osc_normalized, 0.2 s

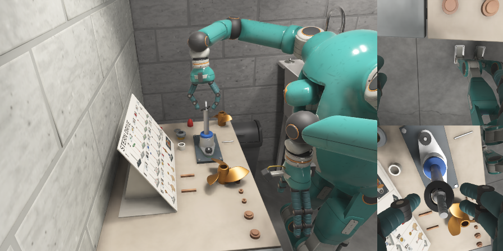R 443 -158 996, -7 12 -99, -97 24 10, 47, tips 0 -33 145, 12 31 146, -12 31 146. L 276 307 907, 0 0 -100, 0 -100 0, 126, tips 0 75 145, 12 -74 147, -12 -74 147. Base. Camera 535 842 1453, -2 -88 -47, -100 5 -5

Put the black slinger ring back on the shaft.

[0.012, -0.006, -0.012, 0.173, 0.120, 0.000, 0.25, 0.000, 0.000, 0.000, 0.000, 0.000, 0.000, 0.000, 0.000, 0.000, 0.000, 0.000, 0.000, 0.000, 0.000, 0.000, -1.00, 0.000, 0.000, 0.000, 0.000, 0.000, 0.000, 0.000, 0.000, 0.000, 0.000, 0.000, 0.000]
